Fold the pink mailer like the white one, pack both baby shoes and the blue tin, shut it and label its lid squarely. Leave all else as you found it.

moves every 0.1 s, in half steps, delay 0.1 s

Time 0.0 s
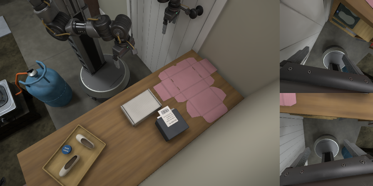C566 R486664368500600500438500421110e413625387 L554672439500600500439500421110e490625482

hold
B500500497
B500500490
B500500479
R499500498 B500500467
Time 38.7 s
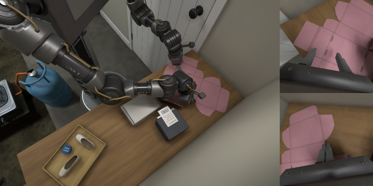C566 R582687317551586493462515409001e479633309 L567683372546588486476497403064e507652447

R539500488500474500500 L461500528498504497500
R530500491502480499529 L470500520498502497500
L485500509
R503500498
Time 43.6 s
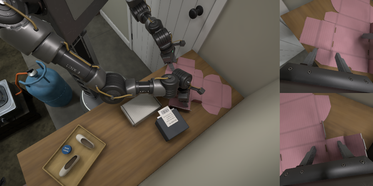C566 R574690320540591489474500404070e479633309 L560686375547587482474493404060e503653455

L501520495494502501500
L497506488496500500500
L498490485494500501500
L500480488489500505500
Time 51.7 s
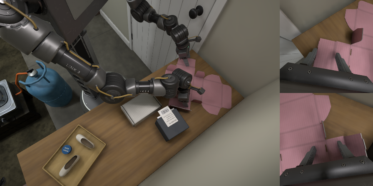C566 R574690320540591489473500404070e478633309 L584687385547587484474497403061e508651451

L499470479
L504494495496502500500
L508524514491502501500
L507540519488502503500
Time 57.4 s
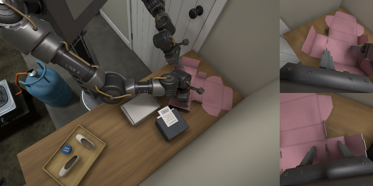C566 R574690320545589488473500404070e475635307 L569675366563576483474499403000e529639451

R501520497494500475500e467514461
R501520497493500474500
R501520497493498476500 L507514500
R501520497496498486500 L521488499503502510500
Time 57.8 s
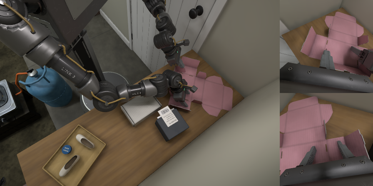C566 R574690320561577483473500404070e470637299 L569675366563576482474499403000e529638451

L540462501501502518500
L571466506497500525500
L593496511493500530500
L606522509491502531500
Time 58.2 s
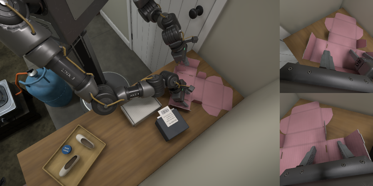C566 R574690320563575483474500404070e469637299 L579670366553583481473495404000e515647437

L603532501492502529500
L598542488494502520500
L593552476495502515500
L589562469497500511500
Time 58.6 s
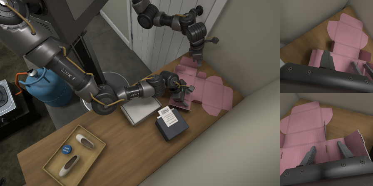C566 R574690320563576483474500404070e469637299 L598677366537590476473485405000e525639427

L585560470499500510500
L559540481
L528516492
hold
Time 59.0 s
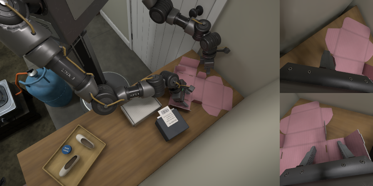C566 R574690320563576483474500404070e469637299 L611687361531592475474483405000e535628422

L505500501
hold
hold
L477474509500502496500
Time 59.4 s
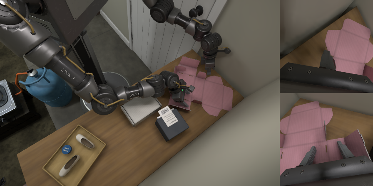C566 R574690320563576483474500404070e469637299 L611686361532591475474483405000e535628422

L450444518501506490500
L432432527503506486500
L427438523505504485500
L419458516506502482500
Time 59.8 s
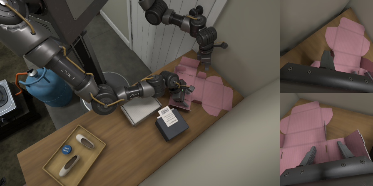C566 R574690320563576483474500404070e469637299 L601676365537589474470486406000e524640428

L412476509507500477500
L404488507508500474500
L403492505506500475500
L403500505504500476500
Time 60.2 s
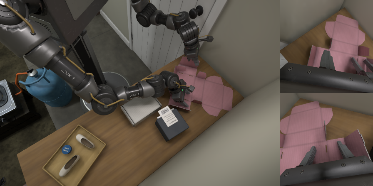C566 R574690320563576483474500404070e469637299 L583670367551583478468495405000e516647442

L408514507503498477500
L430532507500500484500
R499522498499502498500 L460544508498500489500
R501522497502506508500 L496536500
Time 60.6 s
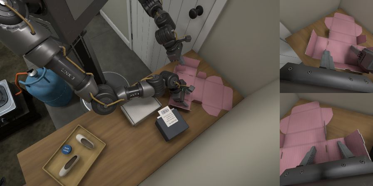C566 R574690320563576483474500404070e469637299 L567673369563575479469500405000e529638457

R501522497506510517500 L521520492501500502500
R501522497505510520500 L531516486502500508500
R499522498503504517500 L533520485502500508500
R497522499502502511500 L523518488
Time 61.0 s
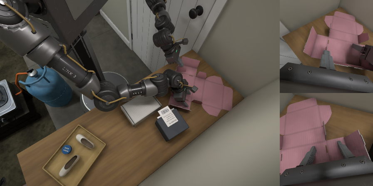C566 R574690320555582482469500405070e473636304 L570676367562575480469500405000e529638454

hold
hold
hold
R499520498500500496500 L504512500
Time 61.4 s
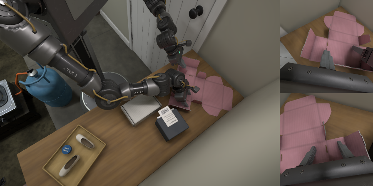C566 R574690320553583483469500405070e473636304 L572676366562576480469500405000e529638453

R499520498497500488500 L506514499
R499520498494500483500 L503514498
R499520498494500483500
hold
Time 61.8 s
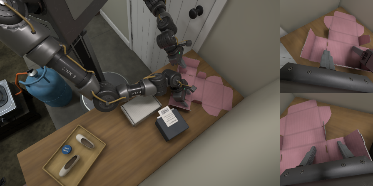C566 R574690320562576480469500405070e470637300 L572676366562576480469500405000e529638453

L506510499
L517482497502500508500
L533454496502500515500
L564458501499500522500
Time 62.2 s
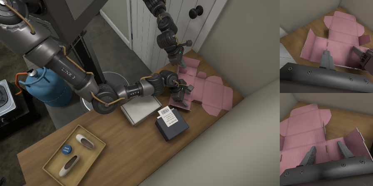C566 R574690320564574479469500405070e469637299 L574674366560577480469499405000e523643448

L590490506496502528500
L605520504494502532500
L608532498492502533500
L601542486494502525500
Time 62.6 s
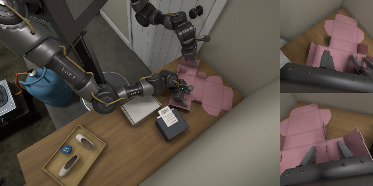C566 R574690320564574479469500405070e469637299 L590672367544587476469490406000e519644430

L596552473496502516500
L588560468497502511500
L584560468499500510500
L565548477500500507500e552428455
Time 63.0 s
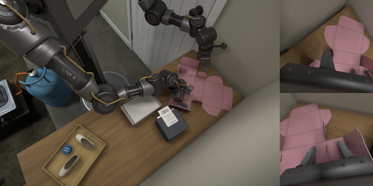C566 R574690320564574479469500405070e469637299 L608682362532591473469483407000e534629423

L537526487
hold
hold
hold
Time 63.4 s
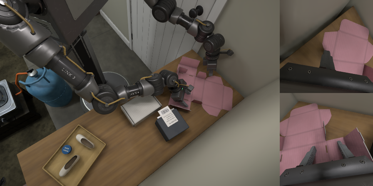C566 R574690320564574479469500405070e470637299 L614687359530591473469482407000e537624419

hold
hold
L504504500
hold
hold
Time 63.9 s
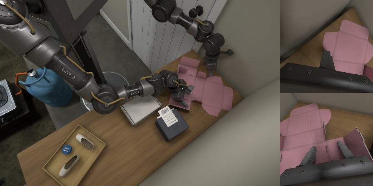C566 R574690320564574479469500405070e470637299 L614687359531591473469483407000e537624419

hold
L494508478
L485512460
L480512463
L483504487
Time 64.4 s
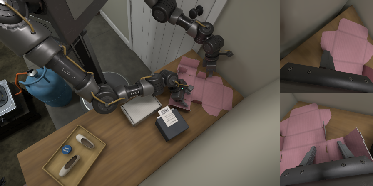C566 R574690320564574479469500405070e470637299 L612688355531591473469483407000e536624416

L485498502
L490488506
L484478505503498498500
L476468507506498494500
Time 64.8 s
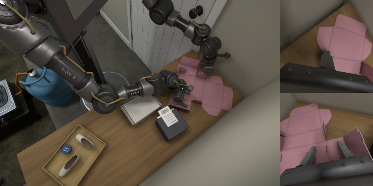C566 R574690320564574479469500405070e469637299 L609686355531591473469483406000e533628418

L462464511508498486500
L452466517509498480500
L441476519510498478500
L437486519508500479500
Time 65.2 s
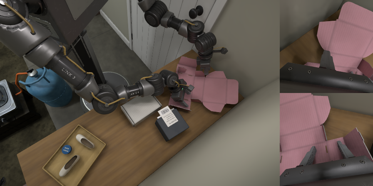C566 R574690320564574480469500405069e470637299 L601678358541588478470491405000e525638426

L439504516507500484500
L452516513505500490500
L472520508
hold
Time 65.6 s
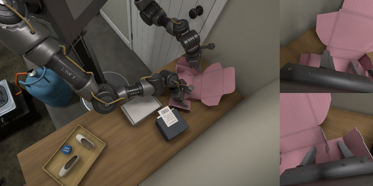C566 R574690320564574480469500405069e470637300 L590675360552583481469497405000e522643436

L503520501
hold
hold
L500520500501494497500
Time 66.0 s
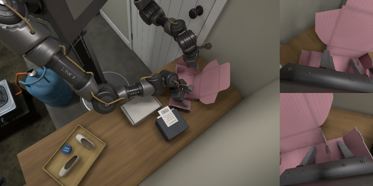C566 R574690320564574480469500405069e470637300 L589675361552583481469498405000e522643436

L492522502499490494500
L487524506499490491500
L486526508499496491500
L488528507498498489500
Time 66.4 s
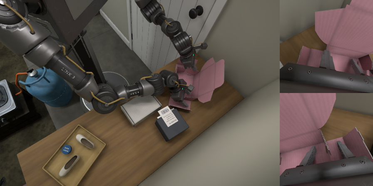C566 R574690320564574480469500405069e470637300 L585676361558579483474498403000e524642442

L490528506497500490500
L498524504
hold
hold
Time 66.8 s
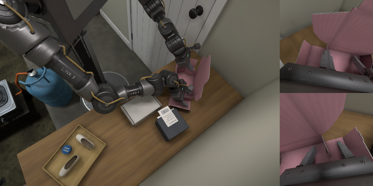C566 R574690320564574480469500405069e470637300 L582678362562576481474497404000e526641446

L512514500
R498520497500500500500
R501514497498494497500 L513512499
R503510498498490492460
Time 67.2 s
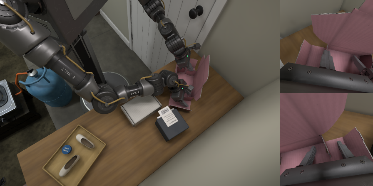C566 R574690320565573480470500405070e469637299 L582678362562577481474497404000e526641446

R503508498499490494460
R501510497500496496460
R501510497499498498460
R501510497499500498460
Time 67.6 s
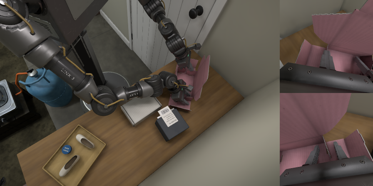C566 R575690320567572482474500404033e469637298 L583678362562577481474497403000e526641446

R501510497499500498467
hold
hold
L507506500502500499540
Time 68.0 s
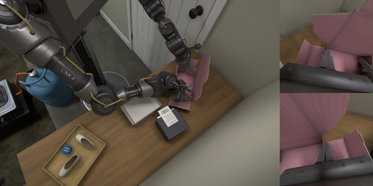C566 R575689320567572481473500404001e469636298 L583678362562577481474497403000e526641446

L494478509501500502540
L481452514499500503540
L485450521497500507540
L500474528496500512540
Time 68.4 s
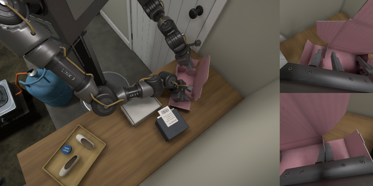C566 R575689320567572481473500404001e469637298 L580671364560578481474496404046e523643447

L515492533493500516540
L518496534493500516540
L520496533492500514531
L519496531494500513500
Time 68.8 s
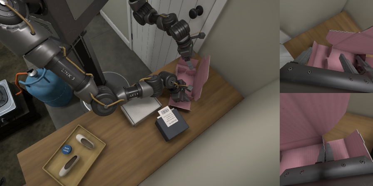C566 R575689320567572481473500404001e469637298 L583669371551582476474489404104e509651440

L512500521496500509500
L505500509
hold
hold
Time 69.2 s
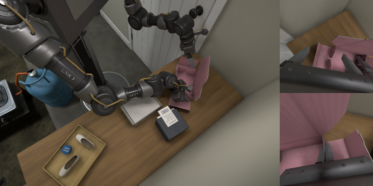C566 R575689320567572481473500404001e469637298 L584669374548584475474486404106e505652435

hold
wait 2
L500500500
hold
hold
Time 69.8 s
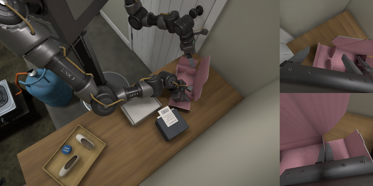C566 R575689320567572481473500404001e469637298 L584669374548584475474486404106e505652436

hold
L504536495500502500500
L506568491500504500494
L504582491504504500500
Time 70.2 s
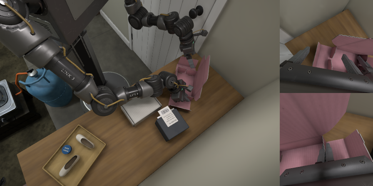C566 R575689320567572481473500404001e469637298 L584675373548584475473486405106e506652439

L500574488508502498485
L499566487511502495500
L499560487511500495491
L497538483
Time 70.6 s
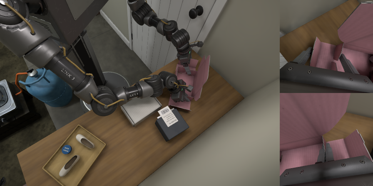C566 R575689320567572481473500404001e469637297 L584688371550584480472493404082e512650445

L495516480
L494494483490502503500e491504489
L498482489481502507500
L501474497473500509500
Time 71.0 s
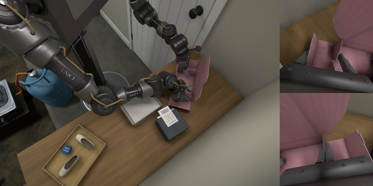C566 R575689320567572481473500404001e469636298 L583688368548584476472488405082e511650443

L502472499472500508500
L501470497468498505500
L500468496464498503500
L499468494463496501500
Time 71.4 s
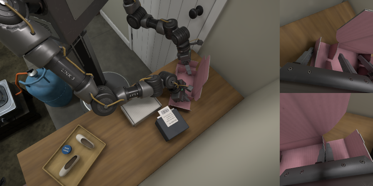C566 R575689320567572482473500404001e469637297 L583682368545579458474467409082e499654437

L499470491463496501496
L499474487464496503500
L498476485464494503496
L496480481463492501500
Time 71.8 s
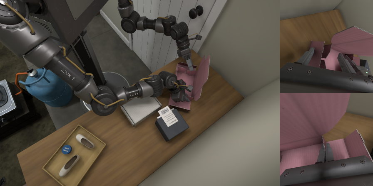C566 R575689320567572482473500404001e469636298 L582676366546567441477445420074e492655430

L494482478461492500500
L494484478460490499500
L496488481462490499500
L498496489477492500500
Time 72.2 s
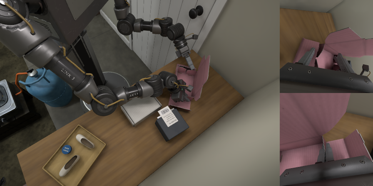C566 R575689320567572482473500404001e469636298 L581673362551549429481426435074e485656427

hold
L501502497498500501500
L502500499498500501474
hold
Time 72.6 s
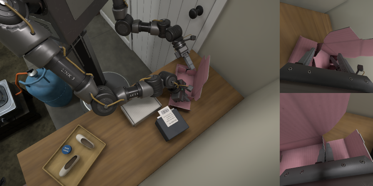C566 R575689320567572482473500404001e469636298 L581673361552546428482423438074e484656427

L502500499500500500500
hold
L502502499
hold
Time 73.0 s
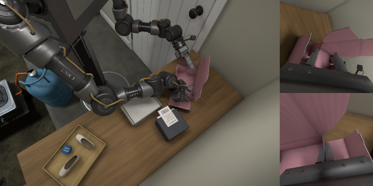C566 R575689320567572482473500404001e469636298 L581672361552546428482423438048e484656427

hold
hold
hold
hold
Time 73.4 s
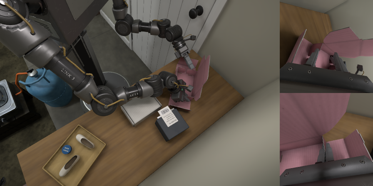C566 R575689320567572482473500404001e469636298 L581672361552546428482423438048e484656427

L502480503509502499500
L504462507518504499518
L508468514529504499500
L509492518537504499526
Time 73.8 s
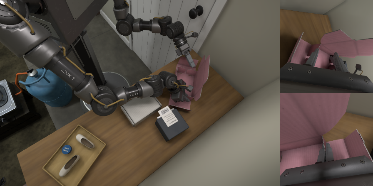C566 R575689320567572482473500404001e469636298 L581667363551553432480430431063e487655427

L508504521539506500500
L509506523542506500507
L509506523542506500500
L509506523542506500509
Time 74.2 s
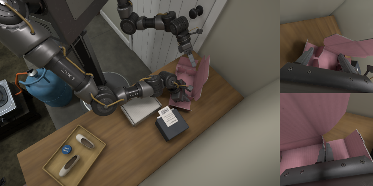C566 R575689320567572482473500404001e469636298 L582668367549570448477452415082e495654429

L509504523541506498500
L509506523541506498508
L508516521538504498500
L507530515532504499505
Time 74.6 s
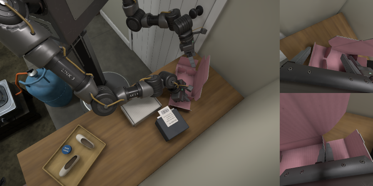C566 R575689320567572482474500404001e469636298 L584669372548581467473477406099e504652435

L503560505523502500500
L500584493513502499491
L497594488512500497500
L497586483512500497478
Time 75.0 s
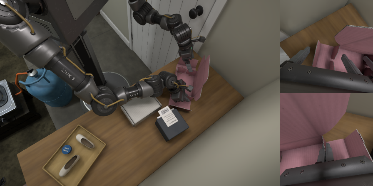C566 R575689320567572482474500404001e469637297 L584683372549584478472491404095e514648446

L494554475510500497500
L491522470502502499500
L493494476490502503500
L497484488481500507500
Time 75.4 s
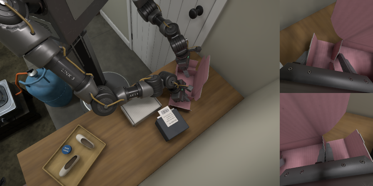C566 R575689320567572482474500404001e469636298 L583690367549585480472493404083e518646445

L500474496475500508500
L501470497470500509500
L500468496466500506500e457522495
L499466494463498501500e462518502
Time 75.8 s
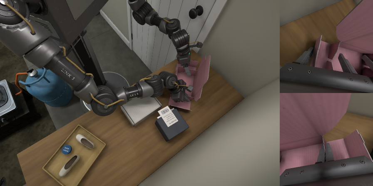C566 R575689320567572482474501404001e469637298 L582684367545582464474474407083e509651444

L500466493462498499500
L499468491462496499495
R500512500498498497500 L497470488462496502500
L494470483462496502491
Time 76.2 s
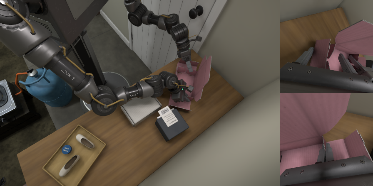C566 R575689319566573482473501404001e469637298 L582678367546571447476452416080e502654445

L493474474459494502500
L492480472458492500500
L491488470456492501500
L491498470460492503474
